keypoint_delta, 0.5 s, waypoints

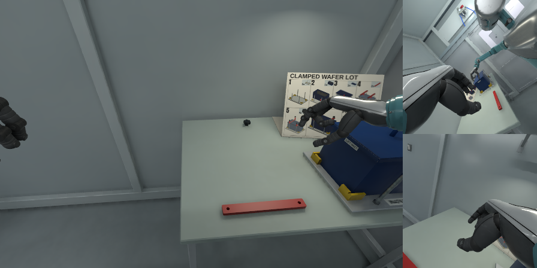R 270 248 349, -49 86 15, -23 -30 93, 29, tips 15 16 124, 15 77 125, 6 44 74. L -265 147 171, 56 82 11, -80 57 -16, 34, tips 15 -23 124, 21 -71 125, 4 -72 125. Base. Head 0 36. Camera 1228, 0 59 81, 100 0 0

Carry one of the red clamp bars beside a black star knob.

R530705483471475453488505451t500500500i500500500m500500500 L500500500496503499504498501t500500500i500500500m500500500 B500500500
